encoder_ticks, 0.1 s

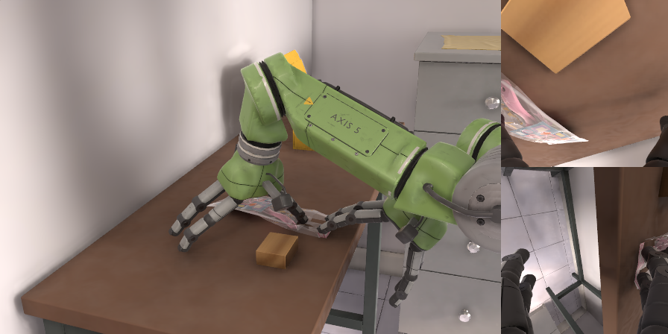R joints -46 -20 56 64 0 -79 58, 495 111 742, 62 15 -77, 75 17 63, 126, tips 19 -75 146, 18 77 145, -18 77 145, -18 -74 147. L joints 5 17 29 66 42 -114 -76, 653 225 786, 33 -5 -94, 33 94 6, 126, tips 18 101 127, 18 -105 127, -18 -103 128, -18 100 130. Torso joints 607. Base. Camera 138 773 1175, 62 -70 -35, -76 -65 -3
1522,1817,2686,2778,2052,1150,2710,126,19,-75,146,18,77,145,-18,77,145,-18,-74,147,2101,2242,2381,2797,2527,749,1186,126,18,101,127,18,-105,127,-18,-103,128,-18,100,130,607,0,0,2048

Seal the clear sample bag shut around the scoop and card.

1517,1800,2690,2785,2059,1138,2718,120,18,-74,146,18,63,150,-18,62,150,-18,-74,147,2095,2239,2375,2803,2504,763,1183,126,18,102,126,18,-97,133,-18,-103,129,-18,102,128,606,0,0,2048
